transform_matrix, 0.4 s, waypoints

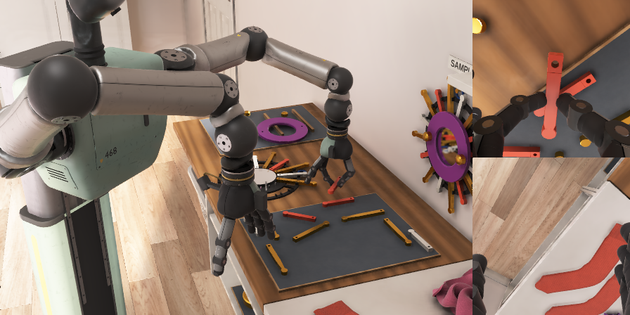R 479 -74 269, 0 0 -100, 0 100 0, 126, tips 0 -75 145, 23 74 147, 0 74 147, -23 74 147. L 362 597 69, 0 0 -100, 99 11 0, 7, tips 0 14 144, 23 -80 144, 0 -11 146, -23 -80 145. Base. Camera 1048 -889 939, -52 74 -43, 83 56 -4
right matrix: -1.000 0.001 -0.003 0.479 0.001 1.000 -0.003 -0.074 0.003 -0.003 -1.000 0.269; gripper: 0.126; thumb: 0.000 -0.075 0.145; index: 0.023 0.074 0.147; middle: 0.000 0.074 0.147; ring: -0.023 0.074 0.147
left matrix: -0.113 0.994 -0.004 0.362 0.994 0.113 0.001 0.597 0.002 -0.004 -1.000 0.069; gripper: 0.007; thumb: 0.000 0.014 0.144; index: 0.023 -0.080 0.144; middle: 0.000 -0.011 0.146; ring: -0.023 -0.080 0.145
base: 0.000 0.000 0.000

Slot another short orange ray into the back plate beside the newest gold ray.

right matrix: -1.000 0.000 -0.001 0.479 0.000 1.000 -0.002 -0.074 0.001 -0.002 -1.000 0.269
left matrix: -0.731 0.683 -0.004 0.267 0.683 0.731 -0.011 0.590 -0.004 -0.011 -1.000 0.068; gripper: 0.000; thumb: 0.000 0.003 0.139; index: 0.023 -0.078 0.145; middle: 0.000 0.006 0.138; ring: -0.023 -0.077 0.145
